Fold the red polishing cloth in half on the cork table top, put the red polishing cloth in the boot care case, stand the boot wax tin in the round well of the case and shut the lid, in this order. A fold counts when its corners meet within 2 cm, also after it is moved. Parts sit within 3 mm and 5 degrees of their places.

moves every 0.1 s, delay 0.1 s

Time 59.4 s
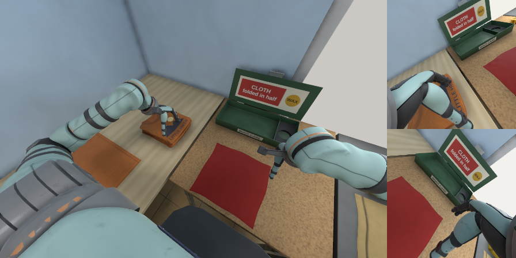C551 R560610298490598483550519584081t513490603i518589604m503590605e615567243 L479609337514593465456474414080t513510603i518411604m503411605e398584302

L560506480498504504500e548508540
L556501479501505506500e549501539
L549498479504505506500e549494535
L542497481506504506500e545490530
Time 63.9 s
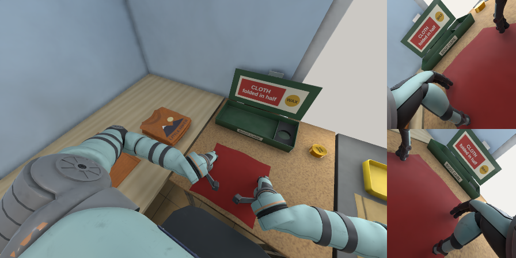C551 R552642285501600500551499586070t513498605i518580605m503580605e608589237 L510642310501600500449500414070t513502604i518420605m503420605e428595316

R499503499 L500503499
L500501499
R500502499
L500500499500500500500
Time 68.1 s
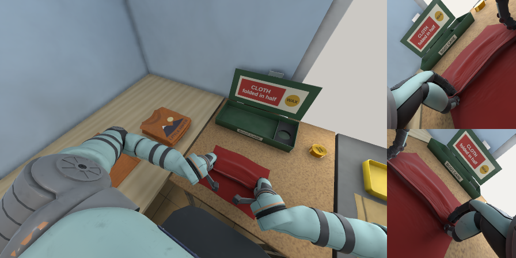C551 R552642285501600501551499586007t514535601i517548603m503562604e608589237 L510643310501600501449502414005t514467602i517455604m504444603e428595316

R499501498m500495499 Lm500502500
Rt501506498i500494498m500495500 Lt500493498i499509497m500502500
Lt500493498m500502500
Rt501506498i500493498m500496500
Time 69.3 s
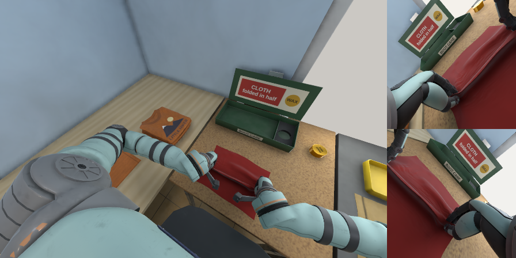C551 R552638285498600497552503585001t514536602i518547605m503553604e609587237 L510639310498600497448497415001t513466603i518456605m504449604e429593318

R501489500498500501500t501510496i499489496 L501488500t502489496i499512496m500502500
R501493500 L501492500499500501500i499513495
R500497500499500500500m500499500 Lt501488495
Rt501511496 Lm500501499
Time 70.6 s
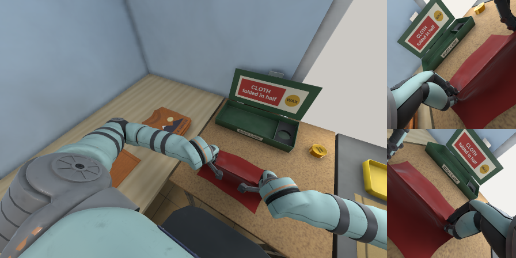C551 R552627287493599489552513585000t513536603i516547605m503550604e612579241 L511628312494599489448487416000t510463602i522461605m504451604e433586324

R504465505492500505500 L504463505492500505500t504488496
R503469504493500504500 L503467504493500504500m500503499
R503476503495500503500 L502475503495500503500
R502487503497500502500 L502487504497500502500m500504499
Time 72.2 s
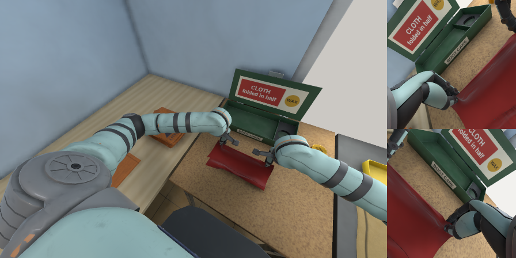C551 R567635310488598481551522583000t513536603i516547605m503550604e608583242 L526635335489598481449478417000t510463603i522461605m504452605e444590324

R508509512 L507509512502500499500
R506506508 L505505509
R503503504 L503502505
R501500501 L501500502
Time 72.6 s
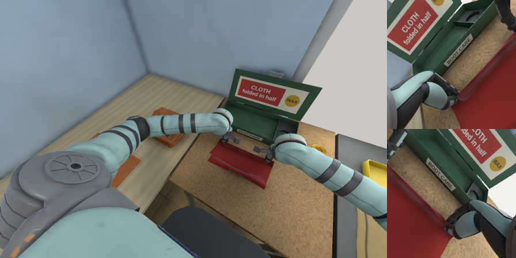C551 R570639315489598483551520584000t513536603i516547605m503550604e607584242 L529639340490598483449480417000t510463603i522461605m504452605e446591324

hold
hold
hold
R501499500
R501499501t501507497i501492497m500501500 L500498500t504493497i495505497m500501499
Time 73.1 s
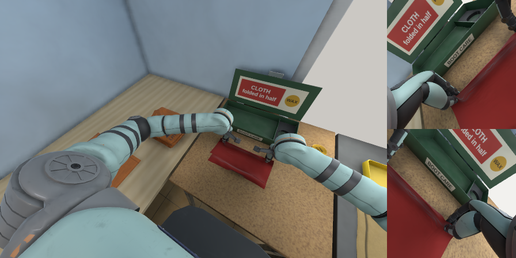C551 R570640316489598483551520584000t513536603i516547605m503550604e607584242 L529640341490598483449480416000t510463603i522461605m504452605e447591324

R501498502t501496500i501501499m500504501 L501498502t503504500i496494500m500496500
R502497502500500499500t500487501i501508500m500506501 L502498503t503513502i497485501m500493501
R503498503t500486501i500510500m500506501 L502498503t504515502i499483500m500492501
R502498503 L502497503t504514502i499484500m500495501
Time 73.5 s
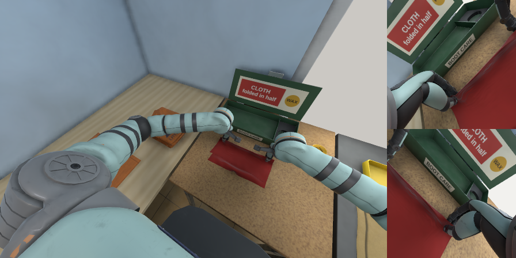C551 R571639317490598483551520584010t513530603i518550605m503554605e606584243 L530640342490598483449480416007t511470604i518453605m504447605e447591324

R502496503502500499500 L502495503501500499500t501506501i499493500m500498500
R502493503503500498500i500501500 L502493502503500498500t500502500i500499500
R501488500505500497500 L501489499505500497500
R499484497506500496500 L499485497506500497500
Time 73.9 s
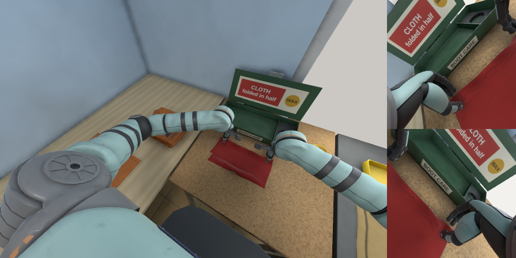C551 R572638319492599486552516584022t513522604i518557605m503557605e607583243 L531638344492599486448484416023t513478605i518443605m504444605e447590324

R495482492506500496500 L495481493506500496500
R493482489506500496500 L493481490506500496500
R495485491504500497500 L495485491504500498500
R496490494502500499500 L497490493502500499500
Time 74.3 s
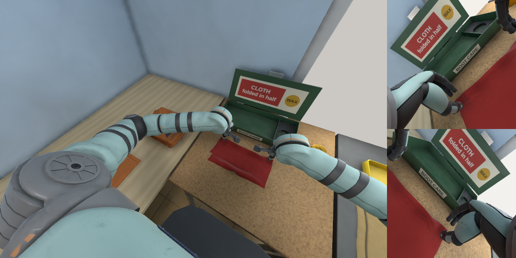C551 R571631316498600495552505585022t513522604i518557605m503557605e609582241 L529631341497600495448494415022t513478604i518443605m504444605e443590324

R498495497 L499495496501500499500
hold
hold
L499498499
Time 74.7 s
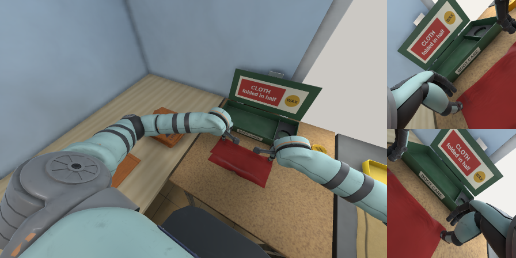C551 R570629315498600497552504585022t513522604i518557605m503557605e609582241 L529629340498600496448496415022t513478604i518443605m504444605e442590324

hold
hold
hold
hold
R496504495501501499500 L498505496501500500500
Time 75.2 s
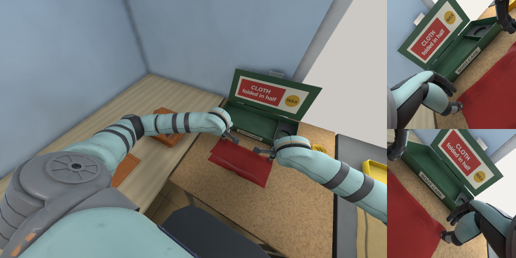C551 R570629315498600496552504585022t513522604i518557605m503557605e609582241 L529629340498600496448496415022t513478604i518443605m504444605e442590324

R491511490502501499500 L496511493502501500500
R488518487502501499500 L494517492503501499500
R488522487502501498500 L493522492503501499500
R492520491502501499500 L495521493
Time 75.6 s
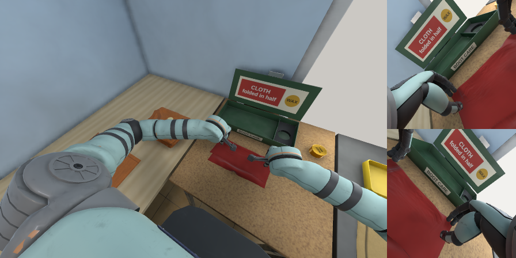C551 R566637311500600499554500584022t513522604i518557605m503557605e607588239 L526637337499600500446499416022t513478604i518443605m504444605e439594321

R497517496 L498517497
R500511498 L499510499
R500504498e500499501 L499504498
R499501497 L498501496
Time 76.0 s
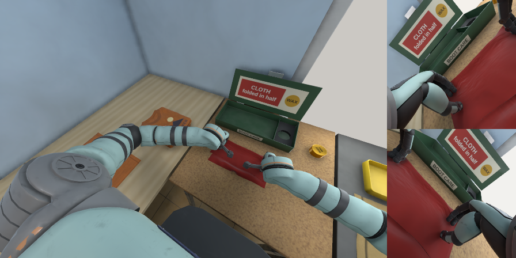C551 R565642310500600500554500584023t513522604i518557605m503557605e606591238 L526642337499600500446500416022t513478604i518443605m504443605e438596319

R499501495t500505500i500497500m500499500 L497500493
R499500494t500509498i500493498m500497499 L496500491
R498501493t501512497i499490498m500495499 L496500490
R498501493t500508498i499492498 L496500490500500500500e496500500
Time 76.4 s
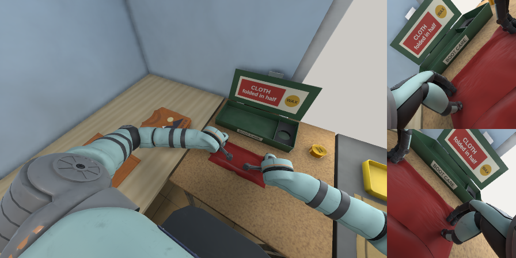C551 R564642308500600501554499584012t513529603i518552604m503555604e606591237 L525642334499600500446500416022t513478604i518443605m504443605e437597318

R498500493t500502500i500498500m500498500 L496500489
R498499493t499497501 L495500489
R498499493t499496502i500502501 L495500489
R498500493t500496502m500499501 L496500489
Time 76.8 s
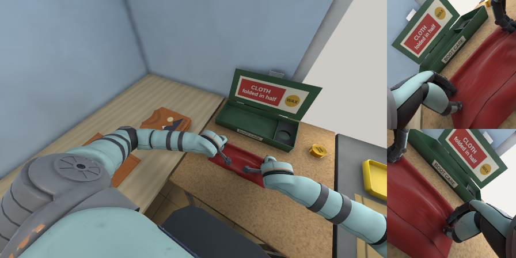C551 R564642306500600501554500584009t513530603i518551604m503554604e607592235 L523642330499600501446500416022t513477604i518443605m504443605e436597317

R498500494t500497501 L496500489
R499500495 L496500491m500502500
R499499496 L498499494
R499494497 L499493497i499500500
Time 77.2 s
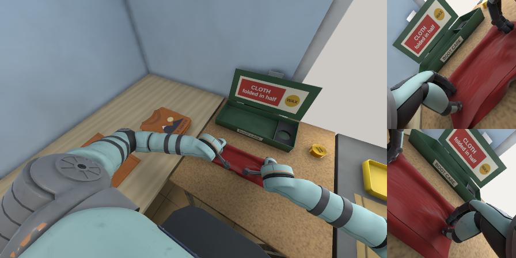C551 R563642304500600500554500584012t513528604i517551605m503554605e607592235 L522642327499600501446500416021t513478604i518443605m504443605e435598316

R501487500t500498500 L501487500
R505482507i501501500 L506482509499500500500i500500501m500499500
R508480514499500500500t500495501i501505501m500504501 L511480519i501500500m500499500
R511481520498500501500e503483514 L514481526498500501500
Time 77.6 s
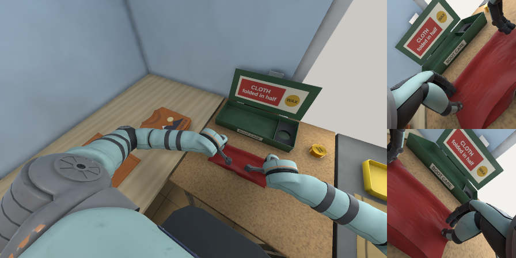C551 R565636307500600500554500584015t513526604i518553605m503553605e608589237 L524636331499600500446499416022t513478604i518443606m504444605e437596319

R513483523498500501500m500503500 L516482528498500501500
R511486520499500501500 L513486524499500501500
R507489513 L509489516499500501500
R503493506500500500500 L505493507
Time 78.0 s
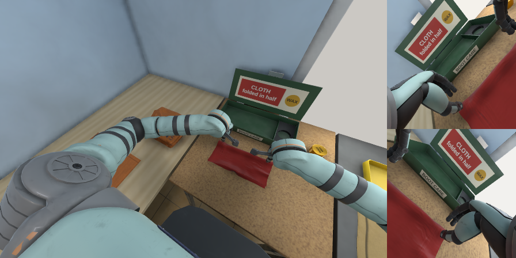C552 R569630316498600497554503584021t513523605i518556606m503556605e608583241 L529630341497600496446495416022t513478604i518443605m504444605e443591323

R501496501
hold
hold
hold
R500503499500499500500 L498503498501499499500
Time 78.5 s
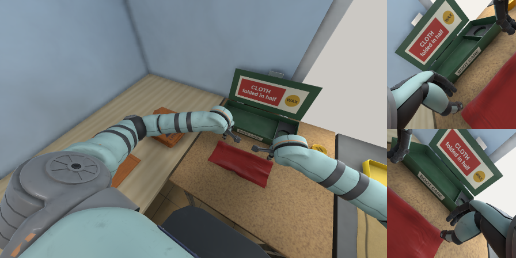C551 R570629316498600497554503584021t513523605i518556606m503556605e608583242 L530629342497600497446496416022t513478604i518443605m504444605e444590324

R500508498500498500500 L497508496501498499500e498503498
R500515498501497500500 L496515494501497499500
R500521498501496500500 L496520493501497499500
R500520498 L498520495501498500500
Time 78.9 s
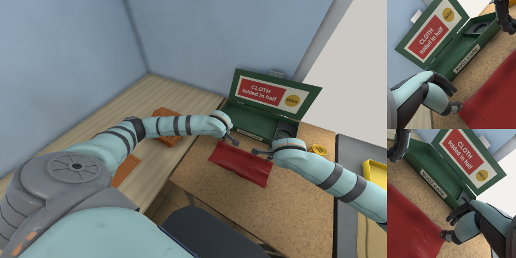C552 R570635316498600498551503586021t513523605i518556606m503556605e608586240 L529635340499600498449498414022t513478604i518443605m504444605e442594321

R500516499501499500500 L499517497501499500500
R499511499 L499511498
R499507499 L500506499
R500504499 L500503499
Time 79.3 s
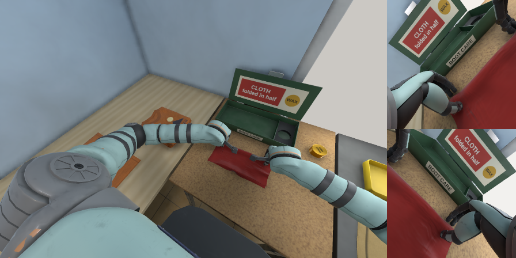C552 R570642316499600498549502587021t513523605i518556606m503556605e607588239 L528642339499600499450498413022t513478604i518443605m504444605e442596319

L499502499
R500503499 L500502500
Rt500499500i499501500
L500502500
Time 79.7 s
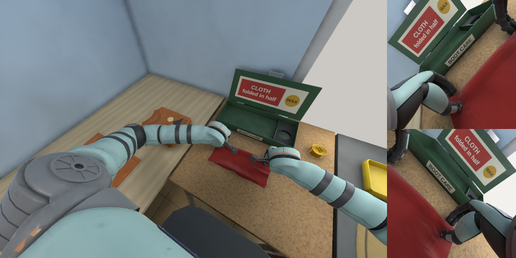C551 R570642317499600499549502587021t513523604i518556606m503556605e607589240 L529642340499600499450498413021t512478604i518443605m504444605e443596320

hold
R500503499t500503500i500497500m500497500 Lt500499500i500502500m500503500
R500502498t500504500i500495500m500495500 L499502499t500496500i500504500m500505500
R499502497 L499501498i500505500
R498502496t501503499i500496499m500499499 L498501497
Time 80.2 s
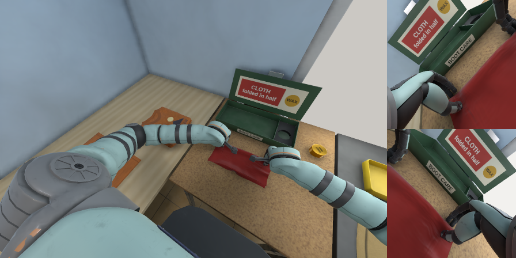C551 R570642316499600499549502587017t512524605i518556606m503552605e607589239 L529642340499600499450498413018t512477604i518444606m504447605e442596320

R498502496t501511497i500490497m500497499 L498501497t500498500i499503500m500501500
R498502496t502517494i499485495m500495498 L498501497t501494499i499504499m500503499
R498501495t502517494i499484495 L498501497t502487496i499508497m500505498
Lt502482494i499512495m500507497
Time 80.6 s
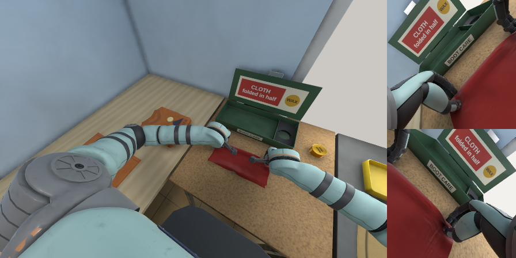C551 R569642315499600499549502587000t514536601i517547603m503549604e607589238 L528642338499600499450498413009t513472604i517450605m503450605e441597319

Rt501508497m500497499 Lm500506498
Lt501491497i500506498
Rt501507498i500493498 Lt501493498i500505499
Rt500505499i500494499 Lt501495499m500502500
R499500499t500503500i500495499m501498500 Lt500498499i500503499
L499501499t500497499i500504499
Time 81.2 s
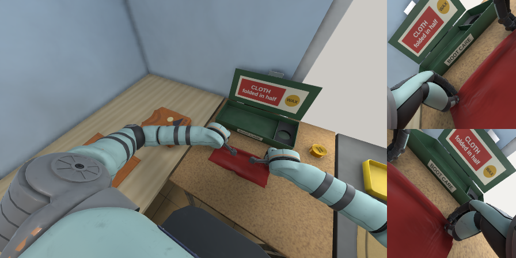C551 R569642315499600498549502587000t514536602i518548604m503549604e607589238 L528643338499600499450499413000t513465602i517453604m503454604e441597319

R499501499m501497499 Lm500502500
R499502499i500494498m500497499 Lt500496499
L499502499
Li500504499
Ri499495498
Lm500502499
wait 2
R500499499 L500499499500499500500
R500495500500500499500 L501495500
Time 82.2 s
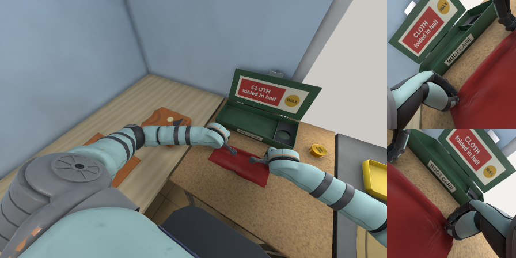C551 R569642315499600498549502587000t514536602i517548604m503549604e607589239 L528643339499600499450499413000t513465602i518454604m503454604e442597319

R501487503 L502487501
R502479504501500499500 L503477502501500499500i500504499
R502470504 L503469504t500495499
R502464505 L503464505
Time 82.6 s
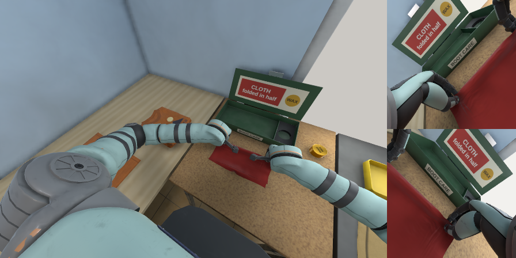C552 R570636316500600499549501587000t514536602i517548604m503548604e608586240 L529636339500600500451500413000t513466603i518454604m503455604e442594321

R503461507e505480510 L503461506i499505498m501502499
R502461508e504478512 L502460508t500494498
R498462512 L499462513m500503500
R494465516500501500500 L495465518
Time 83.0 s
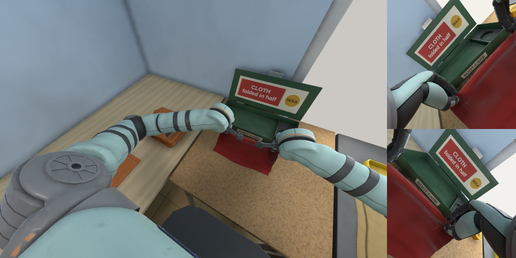C551 R571619320500600499549501587000t514536602i517548604m503548604e609577245 L530619343500600500451500413000t513465603i517454605m504455604e444587326

R492466520 L492467522500501500500
R491468522500501499500 L492468524500502500500i500506498
R494473523 L495472524
R499479523501501500500 L500478524
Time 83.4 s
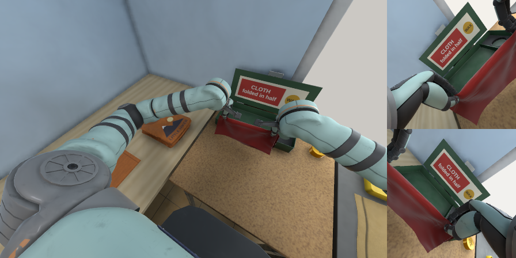C552 R567605330500600499551501586000t514536602i517548604m503548604e604569254 L527605353500600499449500414000t513465603i517454605m503456605e443578330

R506485523 L506486524t501493498
R512491524 L512492524
R514496523 L514495524m501502499
R515497521 L514496522i500506498m501503499
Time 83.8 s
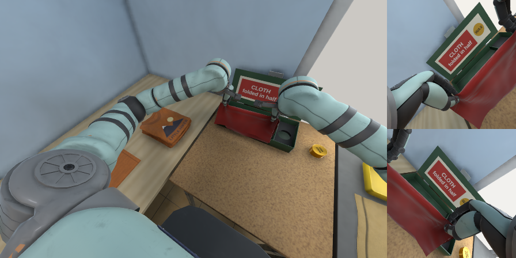C552 R571600341500600499551501586000t514536602i517548604m503548604e600566259 L530600365500600499449499414000t513465603i517454605m503456605e448575332

R511497516 L511497515
R507497509 L507498508
R503498503 L502498503
Lt500492497
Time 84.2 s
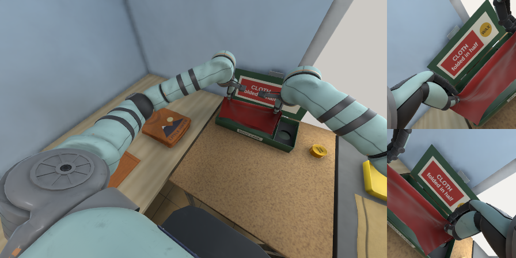C552 R575599347500600499551500586000t514536602i517548604m503548604e598565261 L534600371500600499449499414000t514465603i518455605m504456605e452574332

hold
hold
hold
hold
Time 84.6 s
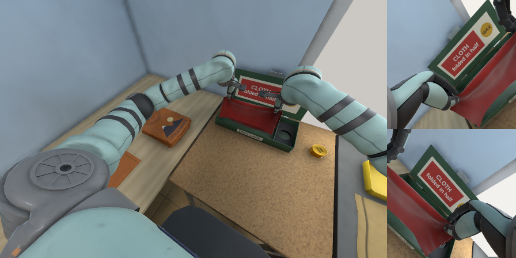C552 R575600348500600500551500586000t514536602i517548604m503548604e598565261 L534600372500600500449500414000t514465603i518455605m504456605e452574332

hold
hold
hold
hold
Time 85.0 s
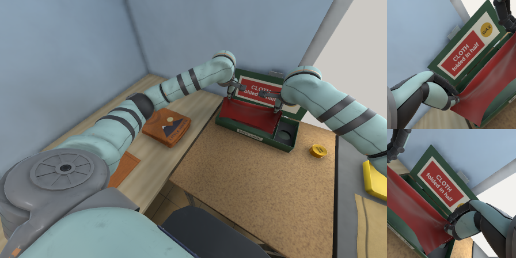C552 R575600348500600500551500586000t514536602i517548604m503548604e598565261 L534600372500600500449500414000t514465603i518455605m504456605e452574332

R500503498 L500504499501501500500
R500510498502500499500 L501510499502501499500
R499518498504500498500 L501518498504501498500
R500525498506500497500 L501525498506501497500
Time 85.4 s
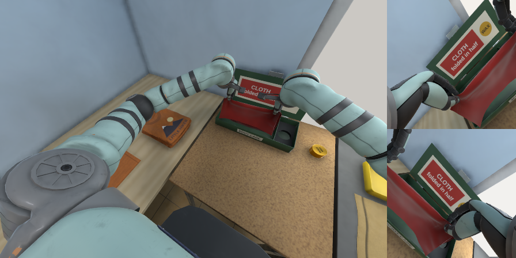C552 R575603347502600502551498586000t514536602i517548604m503548604e598568260 L534603372501600502449502414000t514465603i518455605m504456605e451577331

R502529501507500496500 L502528502507500496500
R505529505507500496500 L505529506507500495500
R507528510507500496500 L507528509507500495500
R509526513508500496500e491509502 L509526513508500496500
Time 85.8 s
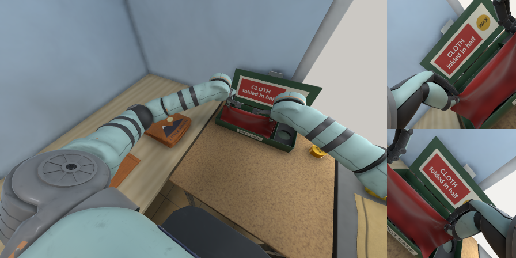C552 R576616350507599512551486585000t514536602i517548604m503548604e596576258 L536616374507599512449514415000t514465603i518455605m504456605e450585327

R510524514508500496500e490507504 L510524515508500496500
R510522515507500496500e488507505 L510522515507500495500
R510520515507500496500 L510521514507500495500
R510519515507500495500 L509519515507500496500
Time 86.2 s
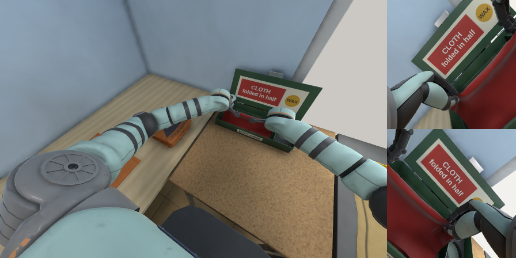C552 R581628357513597522550475583000t514536602i517548604m503548604e591579260 L541628382514597522450526418000t514465603i518455605m504456605e454590324

R510517514507500496500 L509517515506500496500
R509514513506500497500 L509515513506500496500
R508511511505500498500 L508511511505500497500
R506508509503501498500 L506508509503500498500i499506498
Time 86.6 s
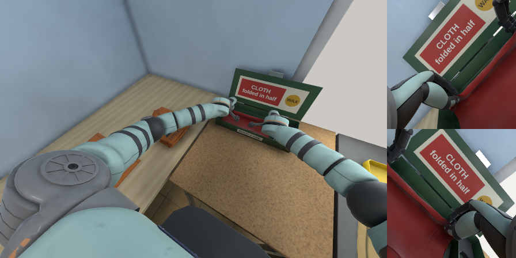C552 R585636364518594530548465580000t514536602i517548604m503548604e584581263 L545636388519593531451536420000t514465603i518455605m504456605e461592322

R504504506502501498500 L504505506502500499500
R503502503502500499500 L503502504
hold
L500498499
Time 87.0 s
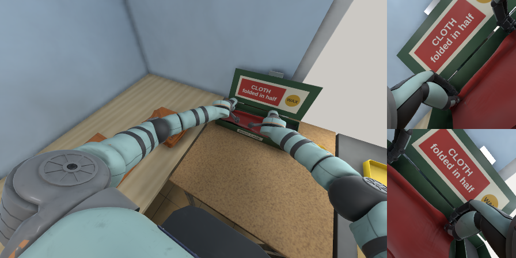C552 R587638367520592533548461579000t514536602i517548604m503548604e579581265 L547638392520592533452539421000t513466604i517455605m504456605e464592322

hold
hold
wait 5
R499497497t500501500i500496499m500499500 Lt500494498i500504498m500501499
R499496497t500494501i500502500m500504500 L499497498t500503500i500497500m499494500
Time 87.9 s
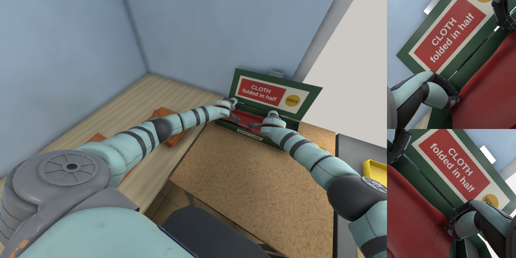C552 R587638367520592533548461579000t514536602i517548604m503548605e579581265 L547638392520592533452539421000t513466604i517455605m504456605e464592322

R499495496t499486502i500509501m500509501 L499495497t499512501i500488501m499487501
R499494496t499484502i500512501m500511501 L498493497501499500500t499515501i500486500m500486500
R499491495 L497491496t500513501i500488500m500489500
R498488494 L497487494t500507500i500494500
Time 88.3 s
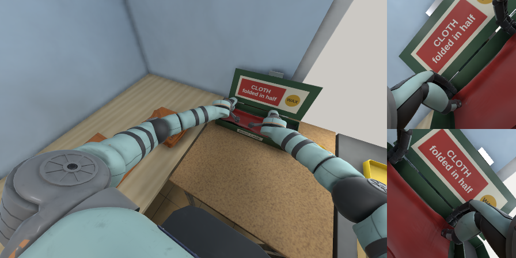C552 R586636366520592533548461579024t512522604i518558605m503558605e582581263 L546636391520592534452539421023t512478604i518442605m504443605e462593322

R496482492499500500500 L496482492499500500500e491494505
R494476489498500501500 L494477489498500501500e488491507
R493471486496500503500e519489495 L493472486496500502500
R492470485495500504500e517487496 L492470486495500503500
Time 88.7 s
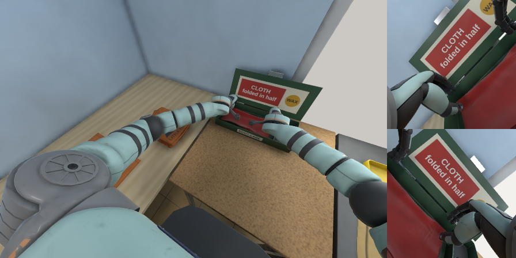C552 R584627362518594530549465580028t512519604i518559605m503559606e590579261 L544627387519593531452536420028t513481604i518440605m503441605e456590324

R493476488495500503500e511490498 L494476488495500503500
R496484492 L496483492496500502500
R498491496498500501500 L498491496
L499496499500500501500
